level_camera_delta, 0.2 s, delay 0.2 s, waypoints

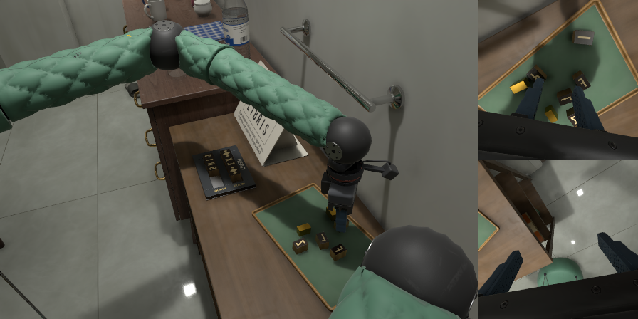R 129 493 176, 0 100 0, 0 0 -100, 110. L 186 632 546, 7 100 -4, -36 -1 -93, 43. Camera 711, -4 64 77, 100 7 0

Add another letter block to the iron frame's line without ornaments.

R500500500500500500500 L562507450500488498500
